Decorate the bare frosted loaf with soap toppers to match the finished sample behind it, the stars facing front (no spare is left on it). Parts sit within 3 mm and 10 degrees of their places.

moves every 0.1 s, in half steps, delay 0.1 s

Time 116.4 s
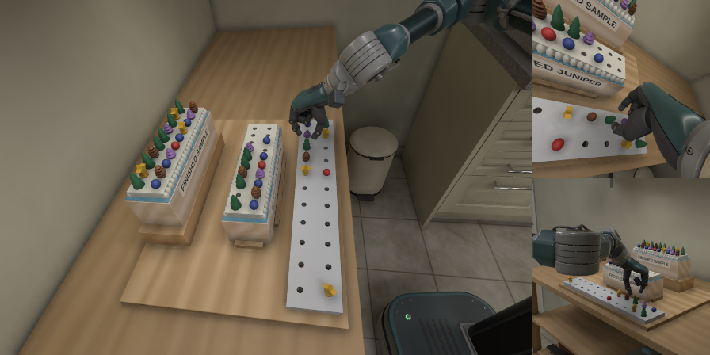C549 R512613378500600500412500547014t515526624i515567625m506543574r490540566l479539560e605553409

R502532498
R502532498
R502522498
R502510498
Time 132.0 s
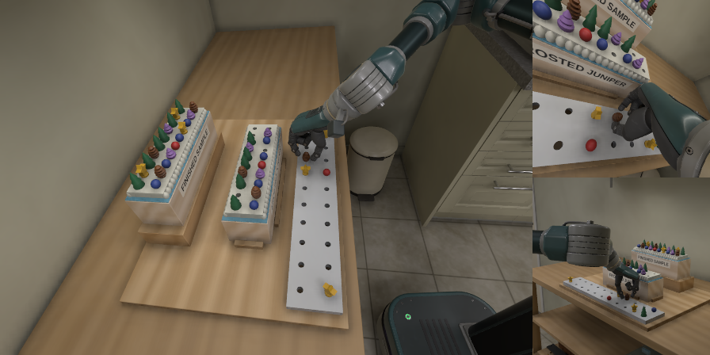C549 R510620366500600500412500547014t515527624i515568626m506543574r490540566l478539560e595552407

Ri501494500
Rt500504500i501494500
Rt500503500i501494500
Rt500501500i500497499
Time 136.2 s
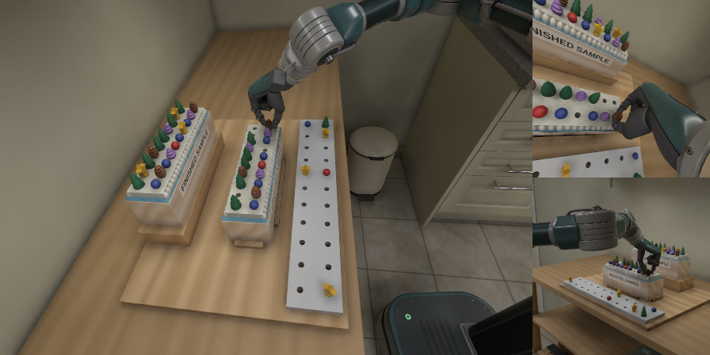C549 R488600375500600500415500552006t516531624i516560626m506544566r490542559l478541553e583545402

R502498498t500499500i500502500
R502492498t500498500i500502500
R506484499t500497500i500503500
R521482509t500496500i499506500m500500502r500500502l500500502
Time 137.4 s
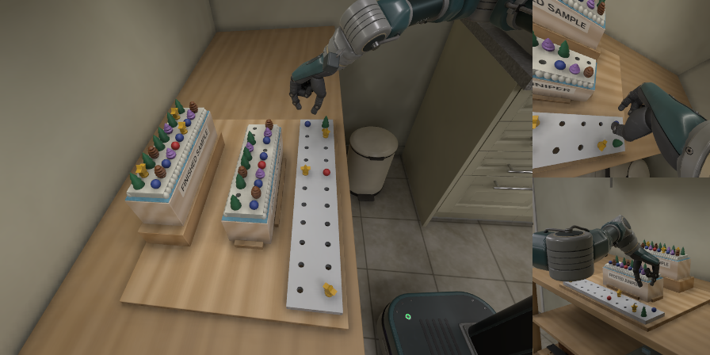C549 R517604392500600500416500554015t515526624i515568626m506544572r490542564l478539559e618557410

R554536532500502500500r500499501e567530495
R534530519m500499501r500499501e541522494
R517524508r500499501
R504512499
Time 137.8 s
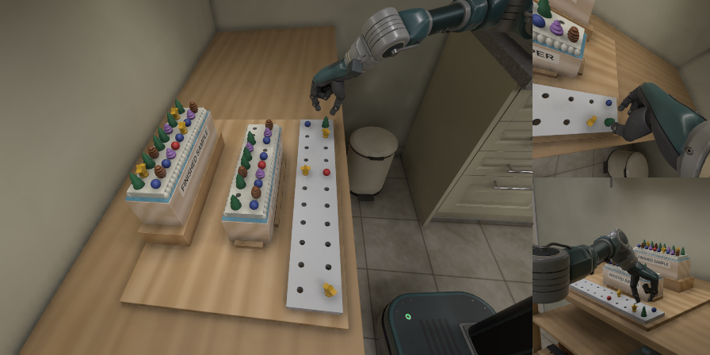C549 R527611399500600500417500555015t515526624i515567626m506544574r490541565l479539559e628561409

R502506498
hold
hold
R502512498
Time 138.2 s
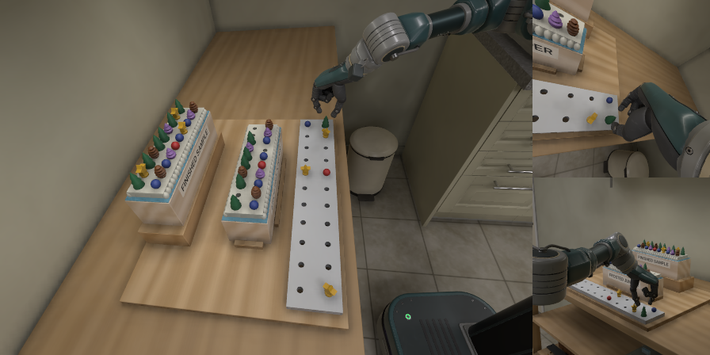C549 R527612399500600500417500555014t515526624i515567626m507543574r490540566l479539559e628561409

R502526498
R500534498
R500532498
R500522498
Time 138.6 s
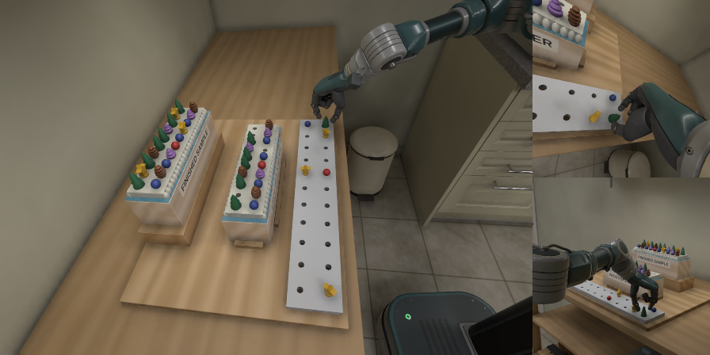C549 R527619399500600500417500555014t515526624i515567626m507543574r490540566l479539559e627560409

R502510498
hold
R503500496
Rt500502500i500496500
Rt500504500i500494500
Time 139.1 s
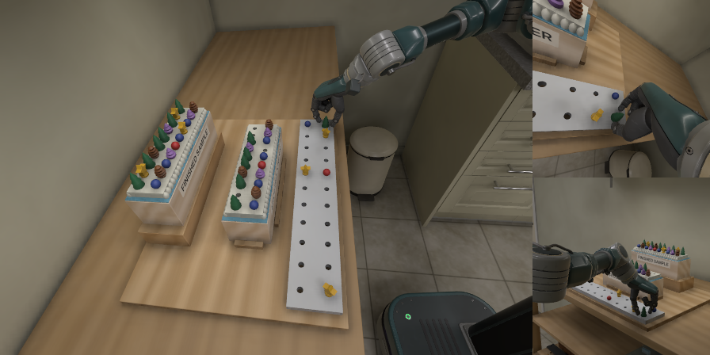C549 R527620399500600500417500555014t515526624i515567626m507543574r490540566l479539559e627560409

Ri500494499
Rt500504500i501493499
Rt500504500i501494500
Rt500499500i500499500
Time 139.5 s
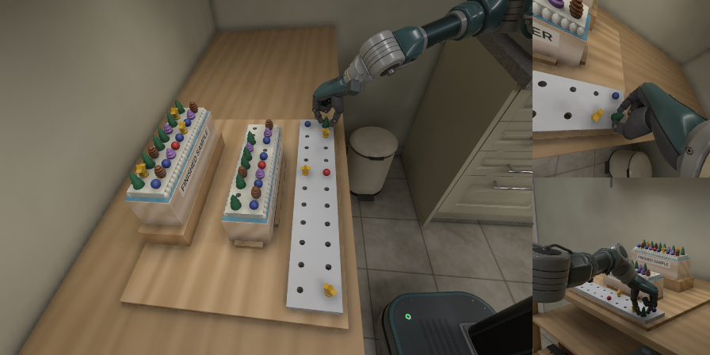C549 R527620399500600500417500555007t515530624i516560625m507543574r490540566l479539559e627560409

Rt500504499i500497499m500500499r500500499
Rt500505498i500496498m500500497r500500497l501500497
Rt500507498i501495498
R502494498m500500497r500500497
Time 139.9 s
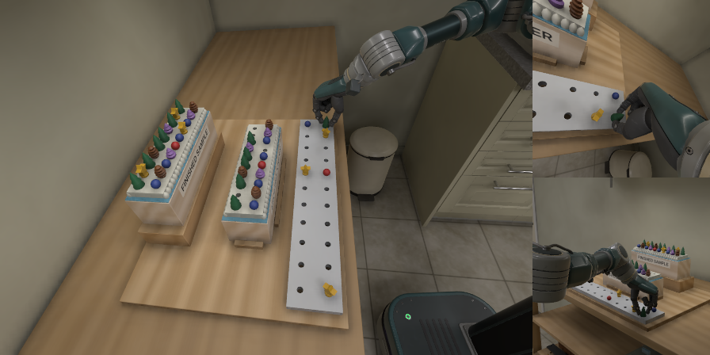C549 R527620399500600500417500555006t515530624i516559625m507544572r490540564l479539558e627560409

R502490498t501506499m500500497r500500497l500500498
R500490498m500500497
Rm500500497r500501498l500501498
hold
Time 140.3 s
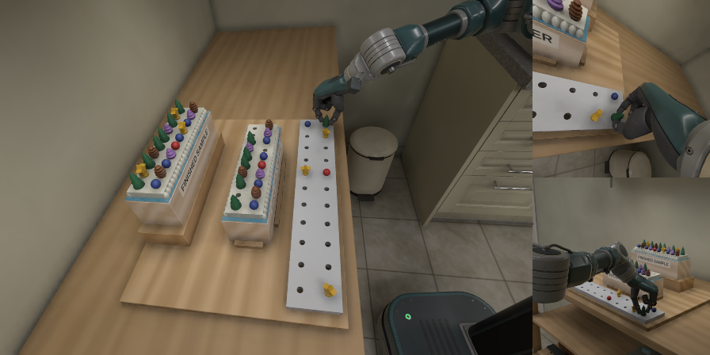C549 R527619399500600500417500555006t515531624i516559625m507544569r490540561l479539555e627560409

hold
R502490498
R503478496
R497462494500502500500m500500499r500501499
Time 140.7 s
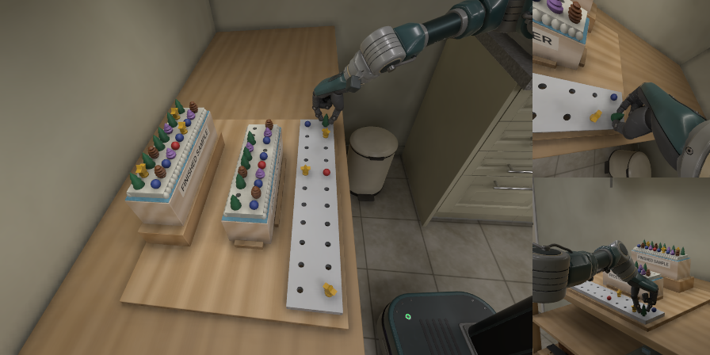C549 R527617399500600500417500555006t515531624i516559625m507544567r490541560l479540554e628560409

R485446490
R466436481500502500500
R447434472500504500500
R432438466
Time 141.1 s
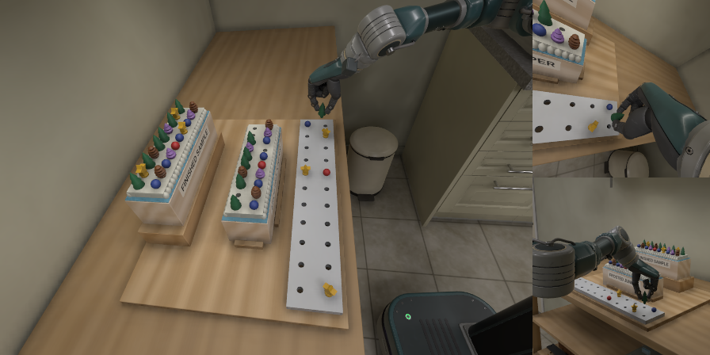C549 R520605395500600500418500557006t515531624i516559625m507544566r490542559l479540554e619557410

R426442463
R425450461502502500500
R423456459502504500500
R421462457
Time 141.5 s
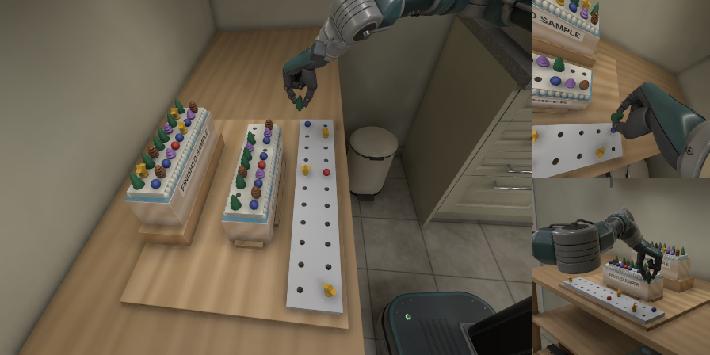C549 R504594388500600500419500559006t515531624i516559625m507544566r490542559l479540554e600549408

R419468456500502500500e415458472
R417480458500502502500
R417488458500504502500
R436510465
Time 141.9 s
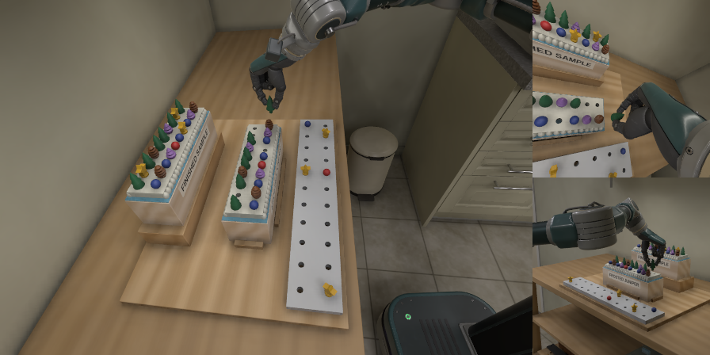C549 R486590379500600500420500560006t515531624i516559625m507544566r490542559l479540554e581541401

R457526476
R481526489502502502500
R497518495
R502510498
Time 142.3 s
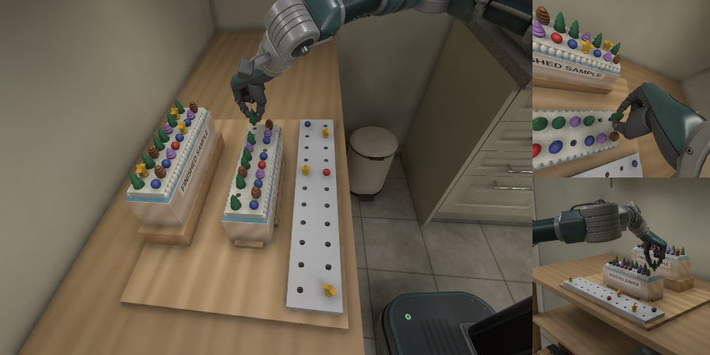C549 R479595376500600501421499561006t515531624i516559625m507544566r490542559l479540554e575541397

hold
R502498498500500500500
hold
R502498498t502506499
R502502498
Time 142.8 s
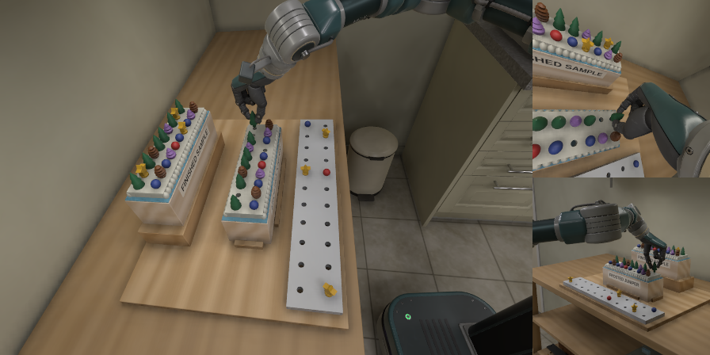C549 R479596376500600500421500561006t516531624i516559625m507544566r490542559l479540554e575542397

R502506500
R502510500
R502514500
R502516498
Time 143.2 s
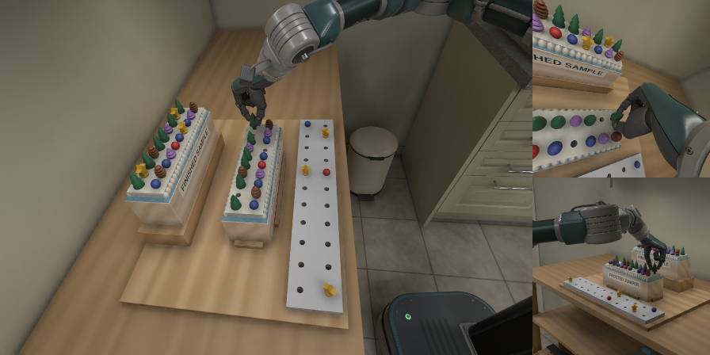C549 R479598377500600500421500561005t516531624i516560625m507544566r490542559l479540554e575543397

R502516498
hold
R503502496
hold
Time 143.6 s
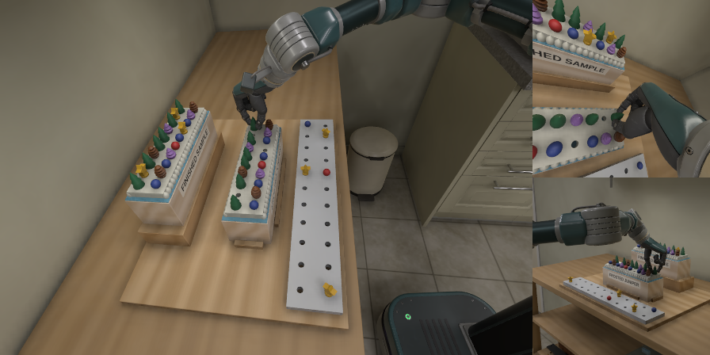C549 R479600377500600500421500561005t516531624i516560625m507544566r490542559l479540554e575543397

hold
Rt500504499i500496499
Rt500501500i500499500
Rt500499500i500501500
R505498497t500498500i500501500
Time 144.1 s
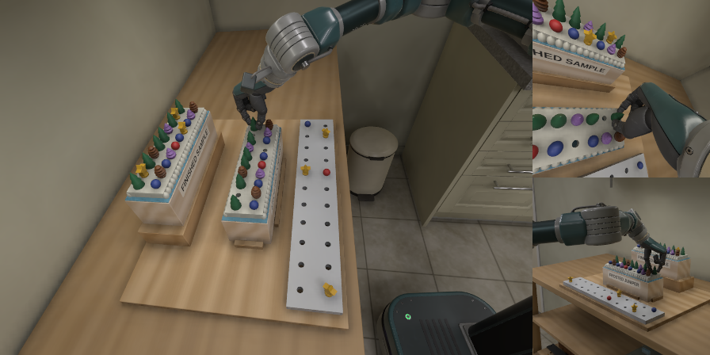C549 R479600376500600500421500561006t516531625i516560625m507544566r490542559l479540554e575543397

R505492497t500498500i500502500
R502486498t500497500i500502500
Rt500497500i500505500m500500501r500500501l500500501e500512502
R503494496m500500502r500500502l500499502e499530504
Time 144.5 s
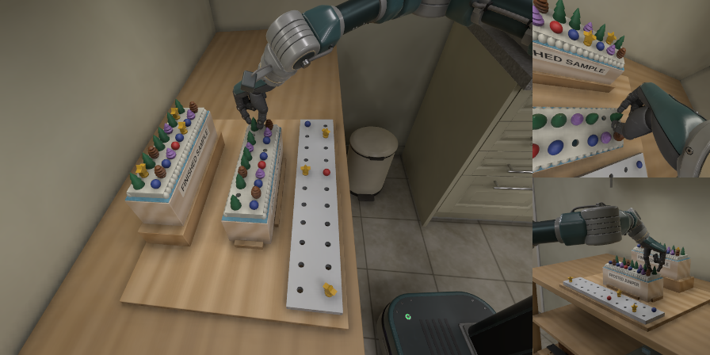C549 R479599376500600500421499561010t516528625i516563625m507544566r490542559l479540554e575544398

Rt499499500m500501504r500500503l500499504e497542504
Ri499502500m500501504r499500503l500499504e496542501
Rl501499502e498542502
Rm499500502r500500502l501500502e496540501
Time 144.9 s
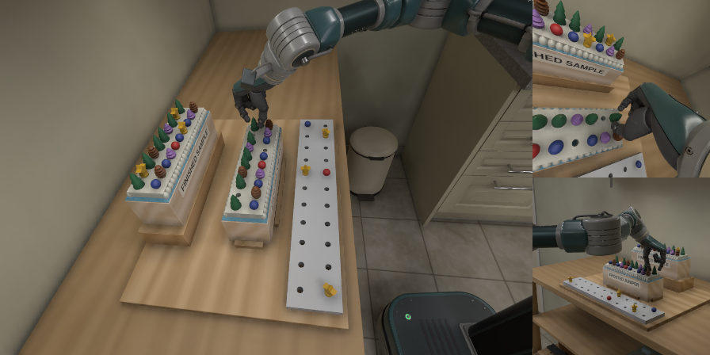C549 R480598376500600500421500561014t515526625i515567625m507544571r490542563l478539558e575552398

Rm499500502
R502498498500500500500r500500502
Rm500500502r500499501
Rr500499501
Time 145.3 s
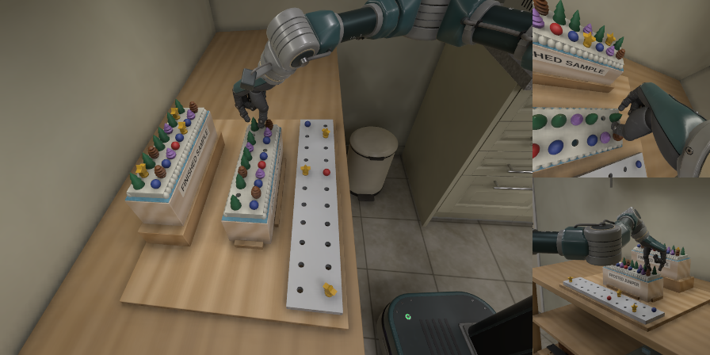C549 R480598376500600500421500561015t515526625i515568625m506544573r490541565l479539560e574555398

Rm500499501
Rm500499501r500499501
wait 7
R502500498
R506488499502490498500t500502500i500498500
R512466498508472499500t500507499i501494499m500500499r500500499l500500499
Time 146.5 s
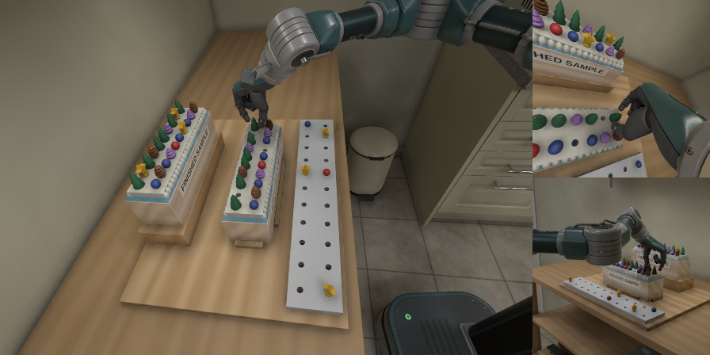C549 R480598376500600501419500559014t515527625i515567625m506543574r490540566l479539560e575555399

R532456502514458500500t500502500i500499500m500501500r500501500l499500500
R565466511516452500500t500505499i500495499m500500499r500500499l500500499
R588490518516452498500t500498500i499500500m500500501r500500501l500500501
R596514520514454498500l501500500
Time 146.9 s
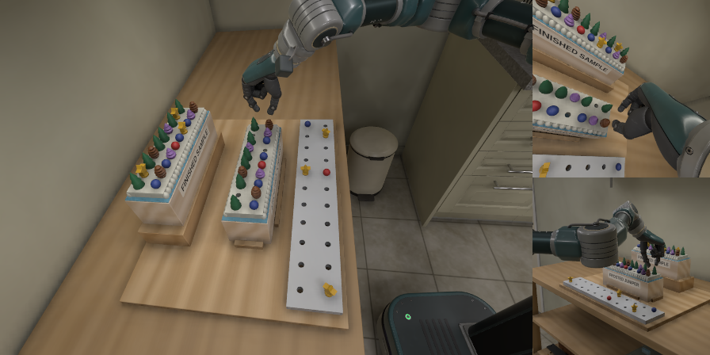C549 R491592379499599512405495530007t515531624i515563625m506543574r490540566l478539559e589554405

R587528514514458498500
R569530512512464498500
R555530508508470497500e573502512
R551526509508474499500e568496507
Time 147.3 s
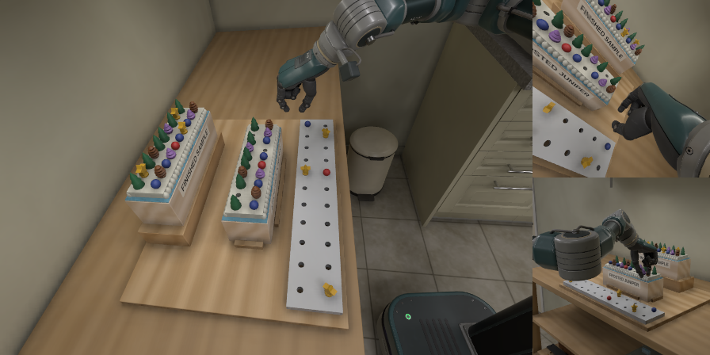C549 R507598383495598520400495502010t515529624i515564625m506543574r490540566l479539559e607555409

R548526507508474499500e562492503
R546526504508476499500
R542528504508476499500
R544528506508474499500
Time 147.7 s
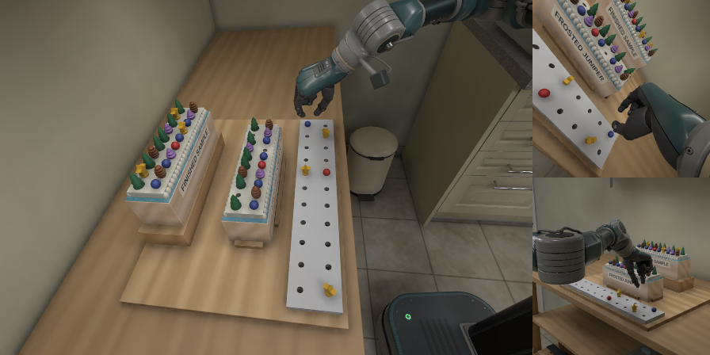C549 R516603384491596525401495484010t515529624i515564625m506543574r490540566l479539559e619554410

R548534507510466497500
R549538509512462498500e525350479
R536532505510466499500e457240446
R525526497510466499500e432238440
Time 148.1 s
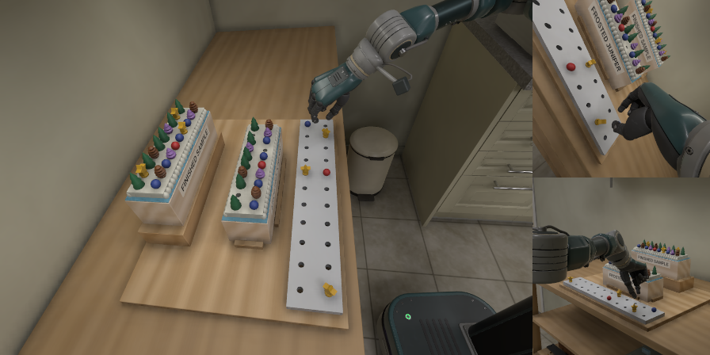C549 R524609389488595528405497470010t515529624i515564625m506543574r490540566l479539559e629548409

R513518482512462498500e415264444
Re402302450
hold
R485518445
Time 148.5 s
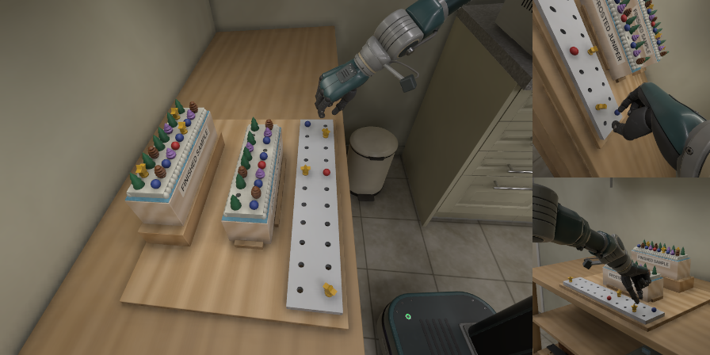C549 R527610392485594531407497463010t515529624i515564625m506543574r490540566l479539559e626525404

hold
hold
hold
hold
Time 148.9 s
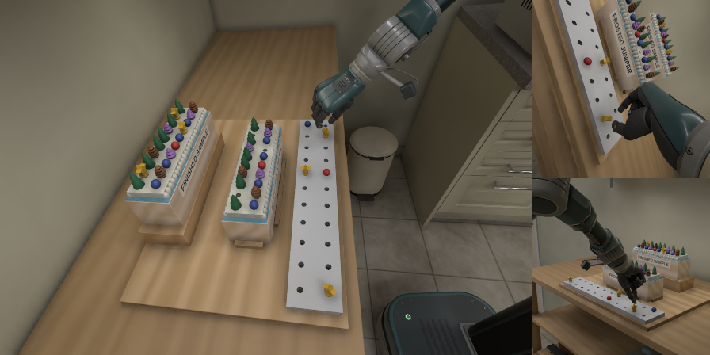C549 R525612387484594530411500454010t515529624i515564625m506543574r490540567l479539559e619519402

hold
hold
R503502496
hold
R504500499
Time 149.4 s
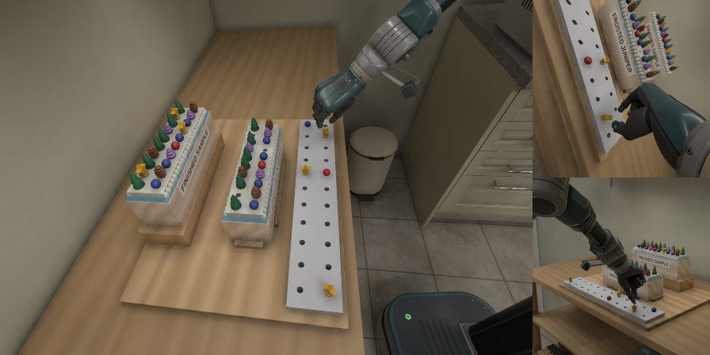C549 R525612386484594530411500455010t515529624i515564625m506543574r490540567l479539559e619519402

hold
hold
R502506498
R504518499e497512506
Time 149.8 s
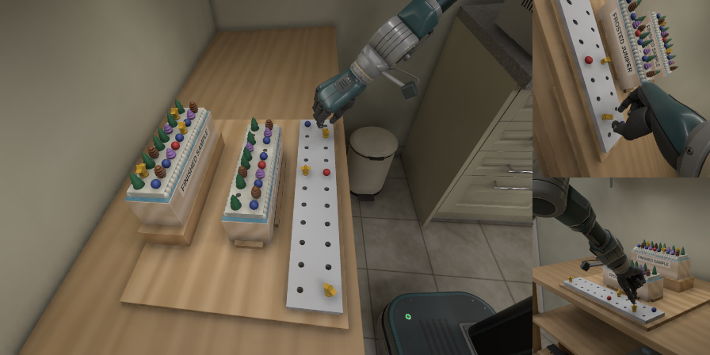C549 R526612387484594530411500455010t515529624i515564625m506543574r490540567l479539559e619519402

R504526499e495518507
R504526499e493520507
R502520498e495516507
R502512498i500501500e494506503
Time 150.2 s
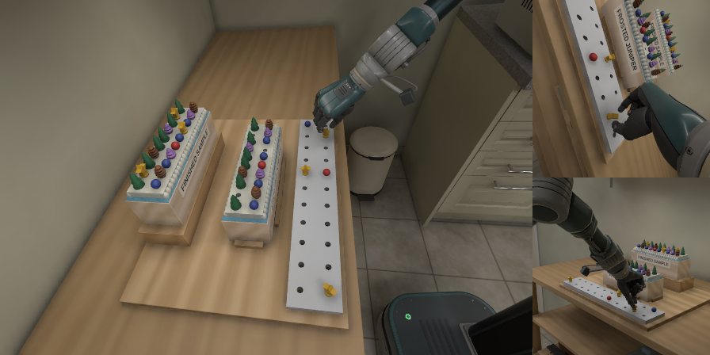C549 R526617387484594530411500455010t515529624i515564625m506543574r490540567l479539559e618523404

R503506496t500504500i501496500e496504501
R501502496e496500499
Rt500504500i500496500
R502500498t500504500i500496500
